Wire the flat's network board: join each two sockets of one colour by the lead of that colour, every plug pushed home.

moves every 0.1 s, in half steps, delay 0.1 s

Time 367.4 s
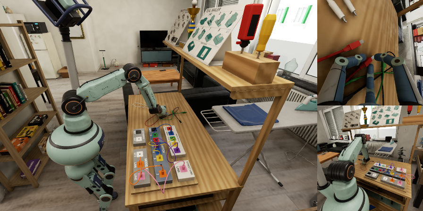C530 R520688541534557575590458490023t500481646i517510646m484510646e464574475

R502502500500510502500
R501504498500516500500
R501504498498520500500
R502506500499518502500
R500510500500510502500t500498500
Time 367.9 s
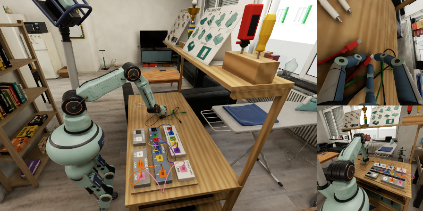C530 R520688541542557570589459480026t500478647i517510646m481511648e462572478

R500510498500506500500t500506500i497498501m504496500
R500512498m505496499
R500510500t500505500i496498500m506495499
Rt500505500i495497500m505494499
Rt500501500i498499499m500496499
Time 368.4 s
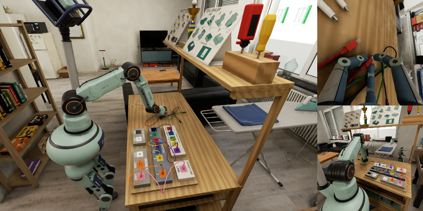C530 R520689541545557569588459477015t500486646i514508647m488511647e461573479

Rt500504498i494497497m504494497
Rt500506498i492495496m507493496
Rt500506498
R500500502
R500496502
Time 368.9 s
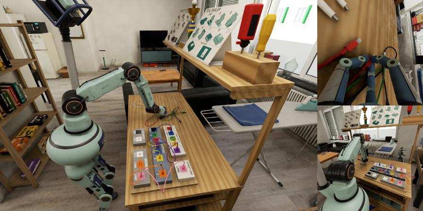C530 R520689541545558568588459477007t500488646i508505645m490510646e461573479

R500488502
R500476500t500504499i499499500m504494498
R500472498
R500480500t500504498
R500490500m504494497
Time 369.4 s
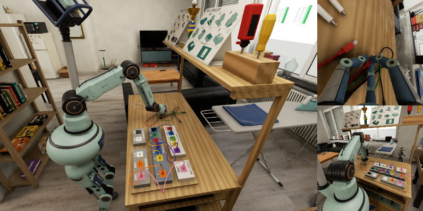C530 R520684541545557568588459476007t500488647i507504645m490510647e460569478

hold
R500498500
hold
hold
R500502500
R500506500
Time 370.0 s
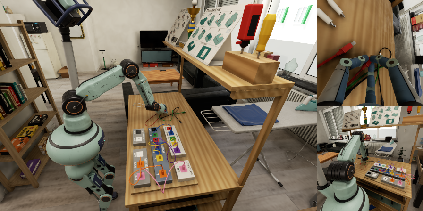C530 R520683541545557568588459476007t500487647i507504645m490509647e460568478

R500510500
R500512500
R500514500
R500514500
R500512500
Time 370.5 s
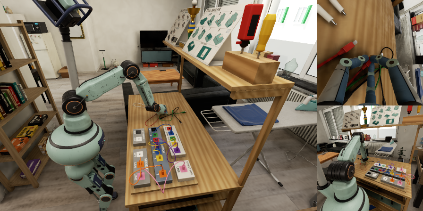C530 R520686541545557569588459476007t500487647i507504645m490509647e461571478

R500510500
R500510500
R500510500
R500508500t500504498i499500499
Rt500499499i504503500m499497498
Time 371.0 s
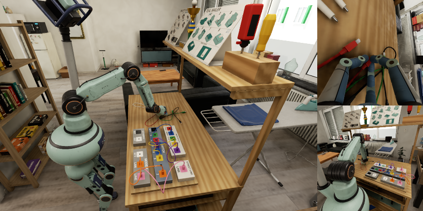C530 R520689541545557569588459477007t500487647i507504645m490509647e462573479

R500500500t500494500i509505502m494500500
Rt500491500i510506502m492501500
Rt500492501m491501501
Rt500493501m492502501
Rt500493501m492502501
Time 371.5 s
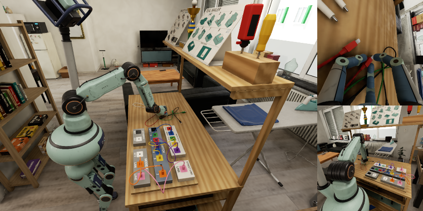C530 R521688541545557569588459477022t500481646i517510647m485510646e461573479

Ri501501500m492501501
hold
R500502498t500495502m493501502
R498502499m493500502
R497504495m493500502
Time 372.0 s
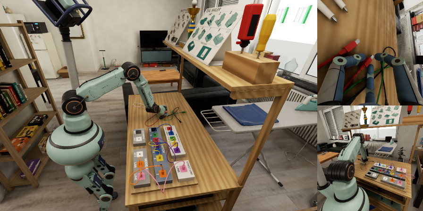C530 R521688541545557569588459477027t500478646i518511647m482511646e461572479

R494504493t500496502
R494506493t500497502
R497506495
R497506495m496498500
Rm497498500
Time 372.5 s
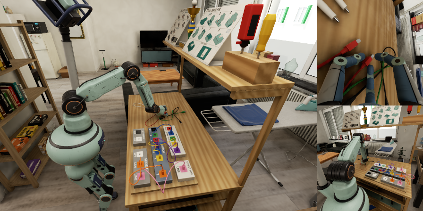C530 R520688540545557569588459477029t500478647i518511647m480512647e461572478

Rt500498501m497497500
hold
Rm498497501
R497504497
R497502495m498496500
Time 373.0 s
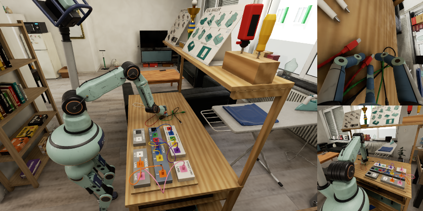C530 R520688540545557569588459477028t500478647i518511647m480512647e461572478

R497502495m498496500
R497502495t500499500
R497504497m499497500
R498508499
R500510498
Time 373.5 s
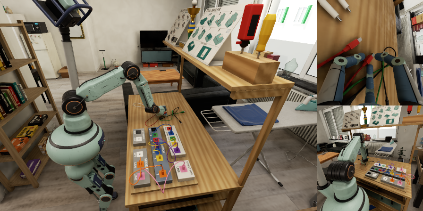C530 R519688539545557569588459477027t500478647i518511647m481511647e461571478

R500512498m499497499
Rt500509500i496497500m505496499
Rt500510500m505497500
Rt500505500i496497500
Rt500503500i495498500m503495500
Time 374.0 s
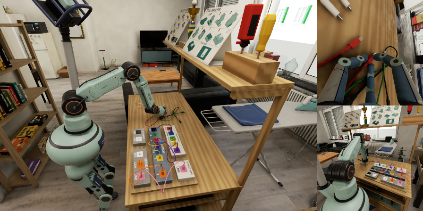C530 R519689539545557568588459477015t500487647i515508647m487511647e462572478

Rt500502500i495498500m503495500
Ri498499499m501496499
Rt500506498i494496497m506493496
Rt500507497i493496496m508492495
Rm507492496
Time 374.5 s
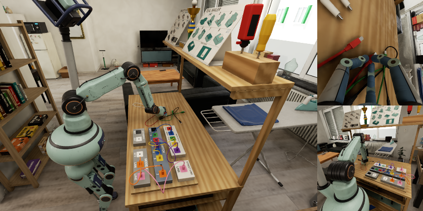C530 R519689539545557568588459477007t500489647i508505645m489510647e462572478

Ri497498498
hold
hold
hold
hold
R500500502
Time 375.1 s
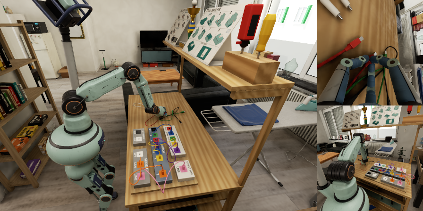C530 R519689539545557568588459476007t500489647i508504644m490510647e462572478

R500496502
R500488500t500505498i498499500m505493497
R500476500t500504498i499500500m504494497
R500472500
R498478500
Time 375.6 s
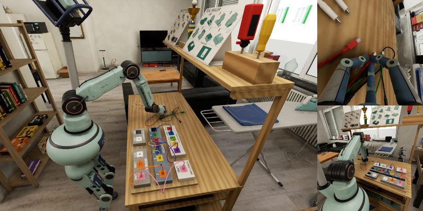C530 R519684539545557568588459476007t500488647i507504644m489510647e460568477

R498488500
hold
hold
hold
R496484501t500506497i498499499m506493496
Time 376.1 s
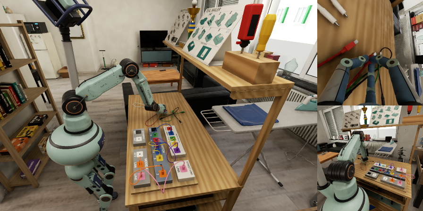C530 R519683539545557568588459476007t500488647i507504644m489510647e460567477

R490464502502498500500t500507497i497498498m507492496
R484444504503494497500
R481430506503492497500
R479418507505494497500
R477410505507494496500i497499499m508492495
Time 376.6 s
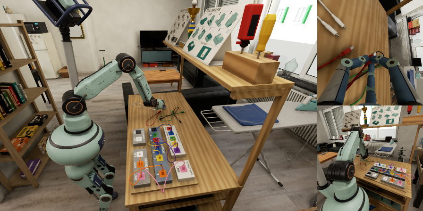C530 R515667540543554572588458479006t500489647i507504644m489510647e453555474

R475408506507492496500
R475406506507492496500
R474406504509494496500t500508496i496498498m509491494
R474408502509494496500t500509496i495497497m510490494
R473408500509494496500t500508496i496498498m509491494
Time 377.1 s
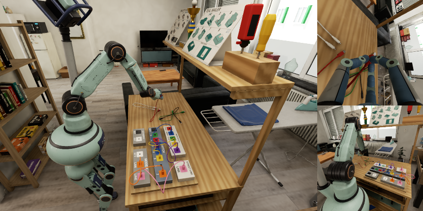C530 R508641542541547578588456481006t500489647i507503644m489510647e441538467

R473410498511496495500t500509496i495498497m510491494
R471408499511496495500t500507497i498499499m507492496
R467410499511496495500
R465410498509496496500m508492495
R465412498507496496500
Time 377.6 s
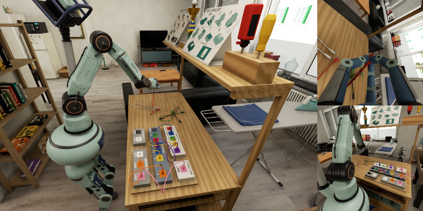C530 R499616541540537584586454479006t500489647i507504644m489510647e426525459

R463412498507496496500
R460412497507498496500
R458412497507498496500
R458414497507498496500
R460420497508498498500
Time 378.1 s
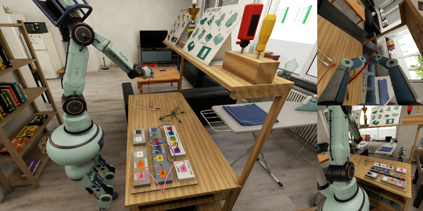C530 R489591541540530587585452478006t500489647i507504644m489510647e408516449

R462426496506498499500
R469438497504498499500
R475450498504498499500
R481464498
R487476499501498498500
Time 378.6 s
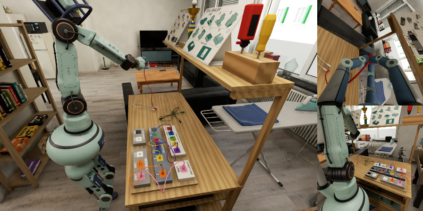C530 R481576540539527588585452477006t500489647i507504644m489510647e395513441

R492486500
R498494500
hold
R500498500
hold
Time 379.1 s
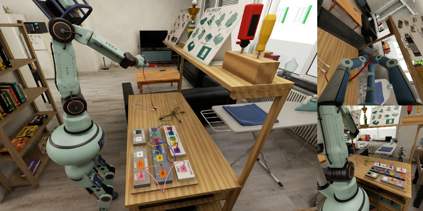C530 R480573540538526589585452477006t500489647i507504644m489510647e394513441

hold
hold
R496484499499502502500
R488466494497502503500
R477454491493500504500
R470454486491500504500
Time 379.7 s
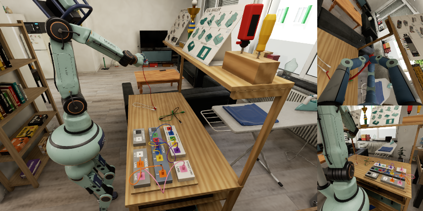C530 R478569539539528588585452478006t500489647i507504644m489510647e388512437

R462468476487504505500
R457488465483506508500
R459514454480508511500
R466538450476510514500t500508496i497499499m509490494
R478554452475512514500t500509495i496498498m510489493
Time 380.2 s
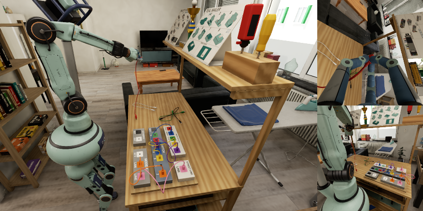C530 R468566530541543581587455480006t500489647i507504644m489510647e375513427

R491562453475514514500t500510495i495498497m511489493
R497570451473514517500
R502572448471514517500
R508572445470512519500
R513570442470510521500
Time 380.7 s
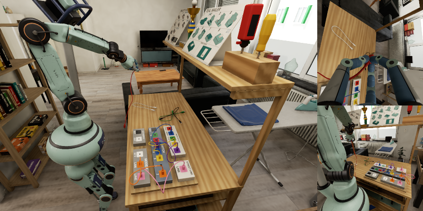C530 R466586514541569560591464479005t500489647i506504644m489509647e375513427

R517568439470508521500
R518564436470506521500
R520560438470504521500
R524560437468502522500
R526560436470500521500
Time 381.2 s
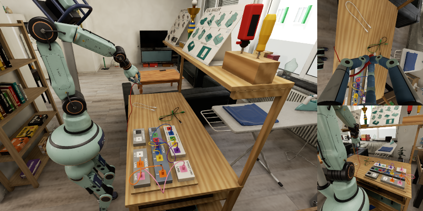C530 R470602498529587539595476482005t500489647i506504644m489509647e384512435

R528558436472496521500
R531556437473492518500
R535556438473490517500
R537556438475488516500
R537554438475484516500
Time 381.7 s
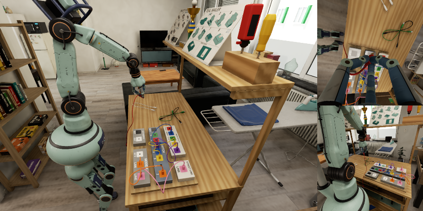C530 R478618480511598516599490493005t500489647i506504644m489510647e403514443

R539554438475482514500
R539554440476480512500
R539556440476476510500
R539556440475472508500
R538558442477470505500
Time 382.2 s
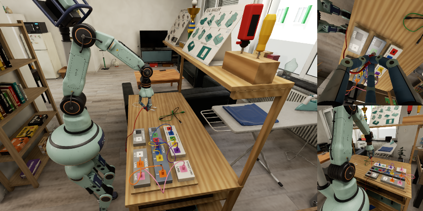C530 R489634463497600495599503513005t500489647i506504644m489509647e423521447

R538560442479466505500
R536562444480460503500
R535562449482458500500
R529564456484462500500i496498498m511489492
R522564464485466499500
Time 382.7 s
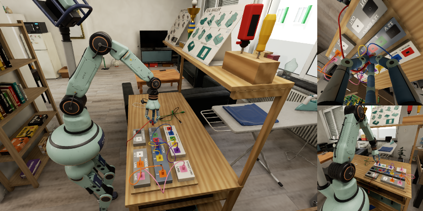C530 R499651447499597476589512545005t500489647i506504644m489509647e438530449

R516560474489474498500
R510550483491482498500
R506536490495488497500
R501524498498492499500t500508496i498499499m509490494
R500514498t500507497i500499500m508491495
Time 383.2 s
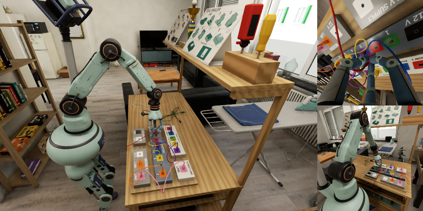C530 R502664441505595469579516560005t500489647i506504644m490509647e445536450

R500508498498498500500
hold
Ri499500500
hold
hold
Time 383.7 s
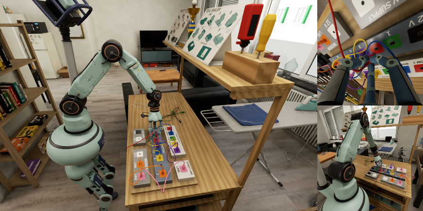C530 R502666441505594468578516560006t500489647i507504644m490509647e446537450

hold
hold
hold
hold
hold
